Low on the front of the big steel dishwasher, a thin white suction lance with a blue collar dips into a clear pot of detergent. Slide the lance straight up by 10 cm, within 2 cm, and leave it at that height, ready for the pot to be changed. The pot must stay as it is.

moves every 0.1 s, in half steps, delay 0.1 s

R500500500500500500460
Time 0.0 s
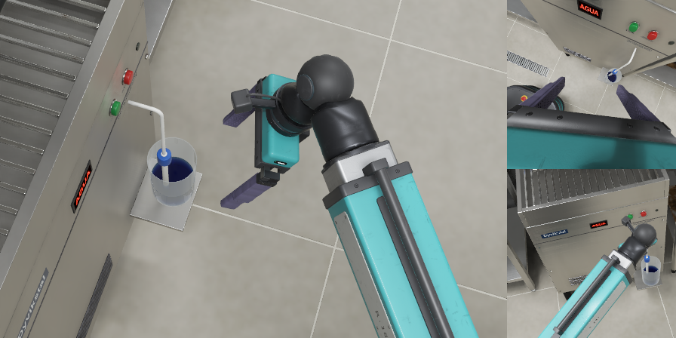C566 R508800382460592499503502600128e545741360

R498506504499500506460
R491514511499502514460
R486524521500502524460
R480534526499504532472
R479542532501504538500
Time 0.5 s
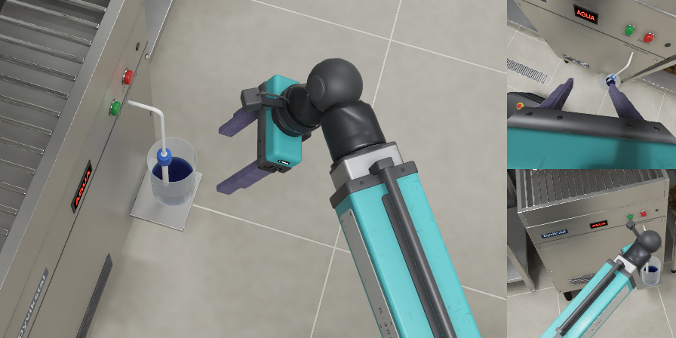C566 R506804385449586499504503600087e548746361

R477548534501506540500
R479562538503508538500
R478576542503510536500
R482588545503512530500
R484596545504514522500
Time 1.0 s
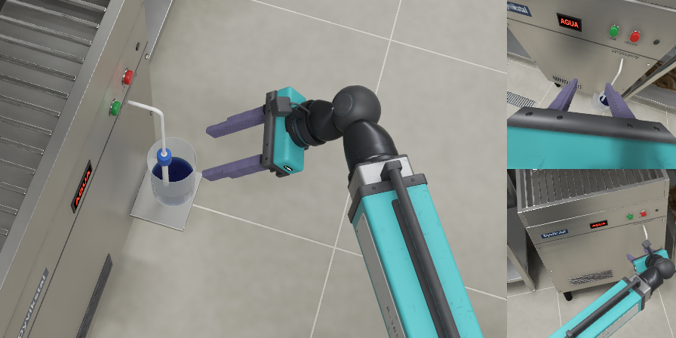C566 R500820395423564504509504600068e559770367

R486602543505514512500
R488604541503514506500
R491604539504514502500
R493606540504514500500
R493600538504514500500
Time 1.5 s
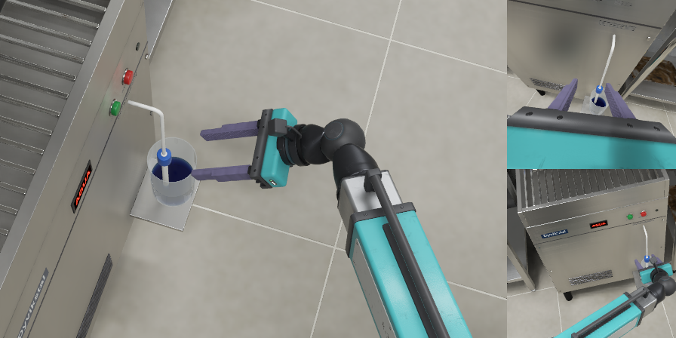C566 R497847405418556516521502598068e559797371

R493590534502514498500
R496572524502510498500
R497552516502506498500
R497530510500504498500
hold
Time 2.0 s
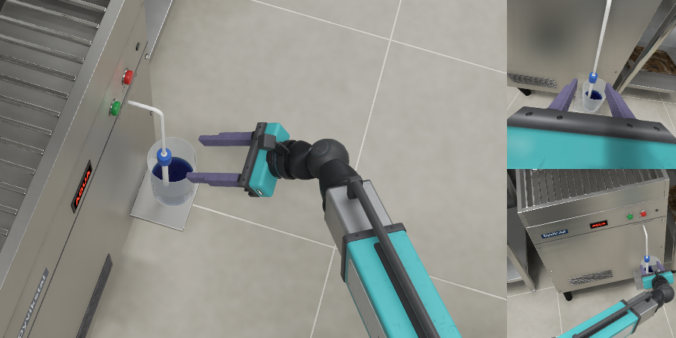C566 R496866412420555524529500596068e557816373

R500502500
hold
R500500500
R496504502
R475518510
R450534518
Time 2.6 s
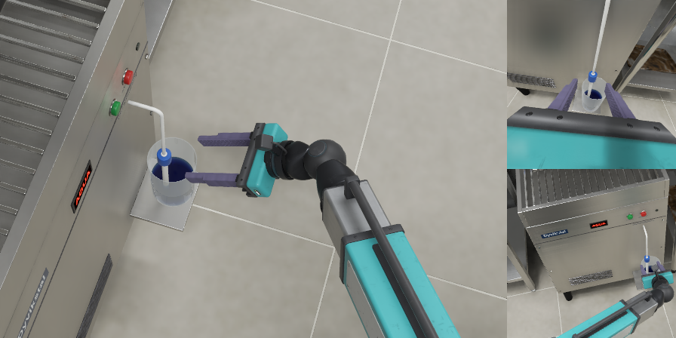C566 R495867413421556524530500596068e556817374

R432546524
R426550526
R434544523
R446536518
R463524511500502500500
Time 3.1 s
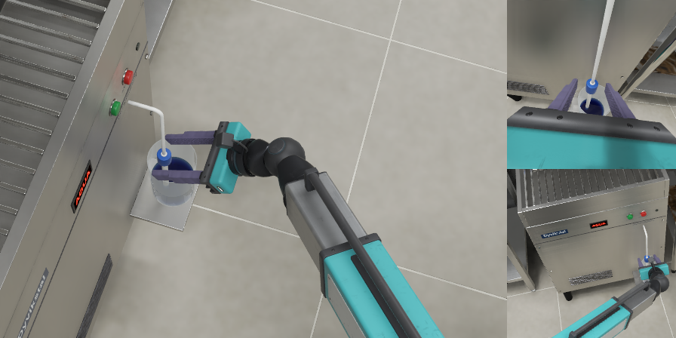C566 R478879419421556524529500596068e542827380

R477516508
hold
R498502502
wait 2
R500500500500500500460
R500500500500500500460
R500500500500500500460
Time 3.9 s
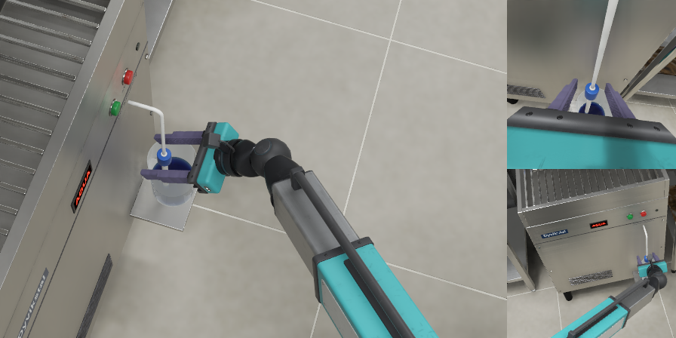C566 R474882420421556525530500595068e537831382

hold
R500500500500500500460
R500500500500500500472
R500496500
R500486500
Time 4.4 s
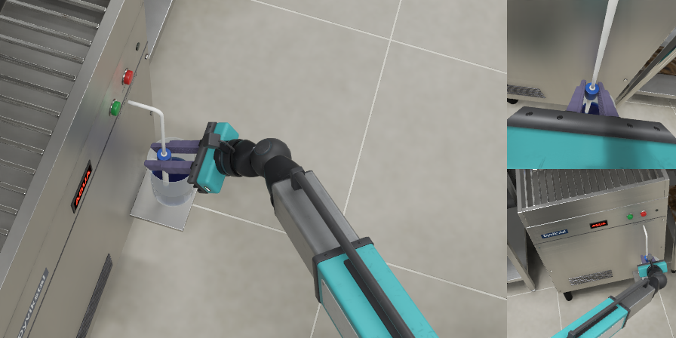C566 R474882420421556525530500595027e537831382

R500472500
R500456500
R500442500
R500432500
R500430500
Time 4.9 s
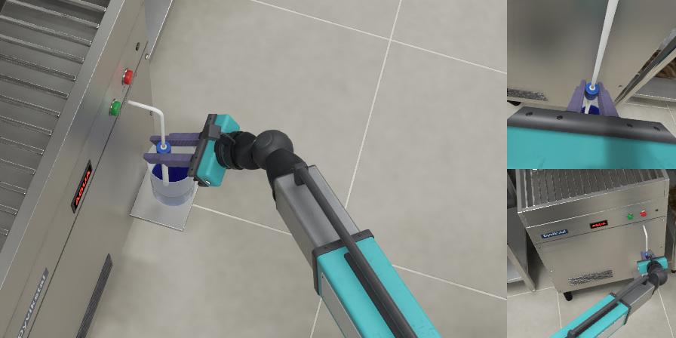C566 R474872420421556525530500595027e537823382

R500434500
R500442500
R500456500
R500470500
R500484500
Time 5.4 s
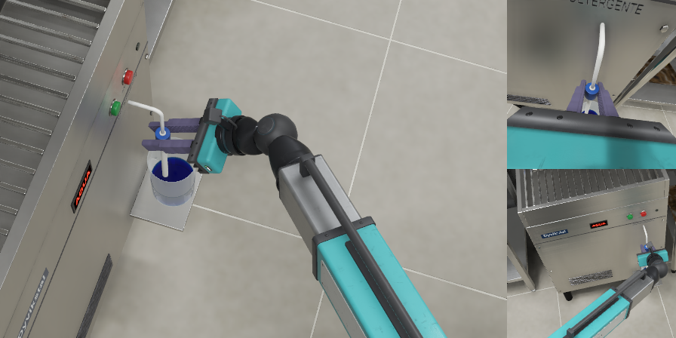C566 R474858420421557525530500595027e537810381

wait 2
R500500500502500502540
R500500500502500502540
R500500500500500502540
R500500500500500502540
R500500498502500502519
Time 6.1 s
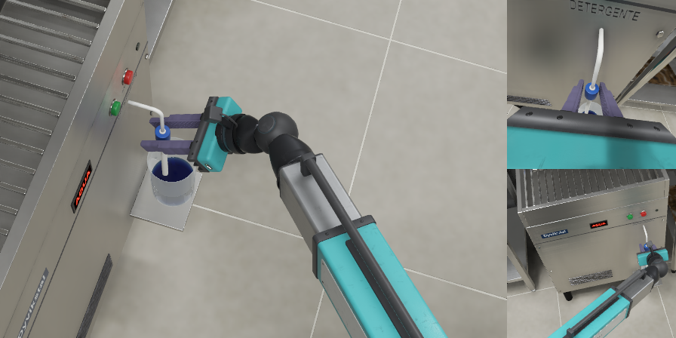C566 R474856420421556525530500595048e537809381

R498500498502500500500
R502496498
R516488495
R535476491
R556462483
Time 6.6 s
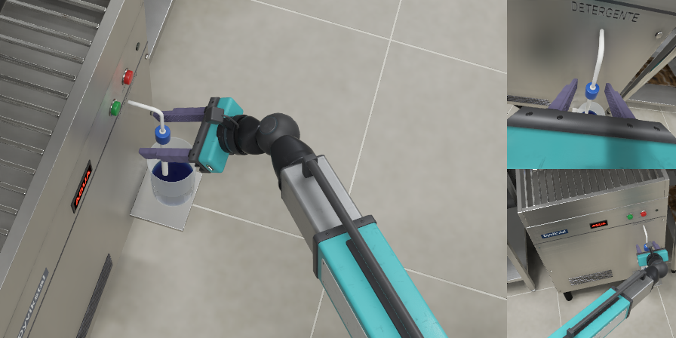C566 R475856420421556525530500595067e539808380

R570450478
R574446476
R568452480
R553464484
R535476489
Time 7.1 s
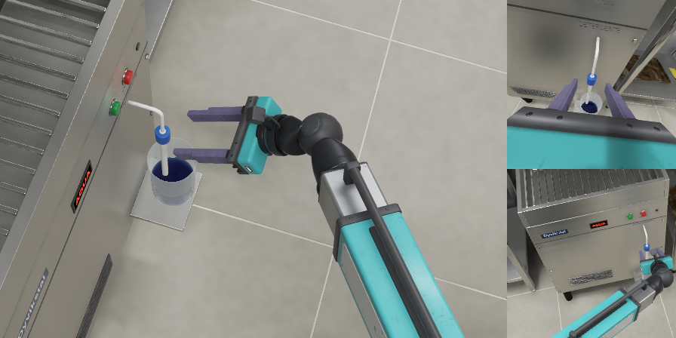C566 R492844414421556525530500595067e553797374

R516490495
R504496498
hold
hold
hold
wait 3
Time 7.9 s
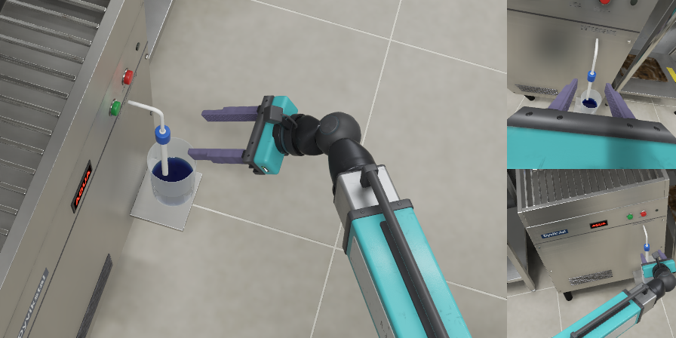C566 R497841413421556525530500595067e557795372

hold
hold
hold
hold
hold
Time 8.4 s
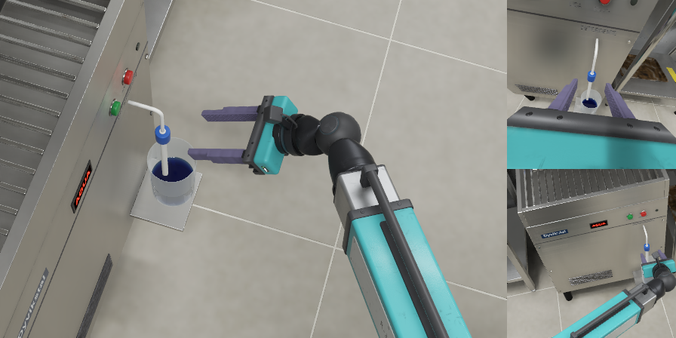C566 R497841413421556525530500595067e557795372

hold
hold
hold
hold
hold
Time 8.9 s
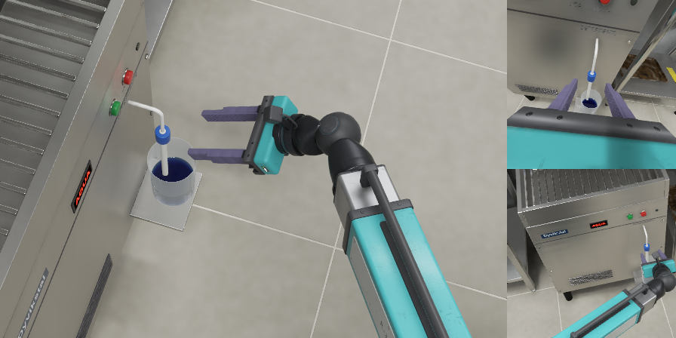C566 R497841413421556525530500595067e557795372

done
